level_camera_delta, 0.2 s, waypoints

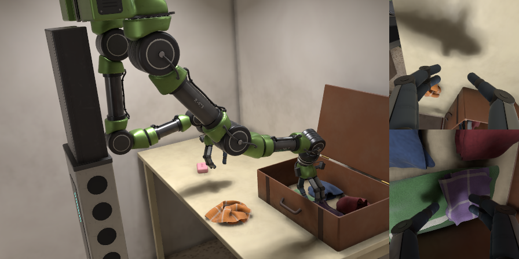R 380 752 1318, 13 95 -28, 40 -31 -86, 55, tips 0 -37 145, 12 35 147, -12 35 147. L 43 692 1601, 12 97 -23, 80 4 60, 50, tips 0 34 146, 12 -33 147, -12 -33 147. Base. Camera 815, -3 31 95, 100 9 0

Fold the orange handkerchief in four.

R498500505500500500501t500499500i500500500m500501500 L500500500500500500501t500500500i500500500m500499500 B500500500
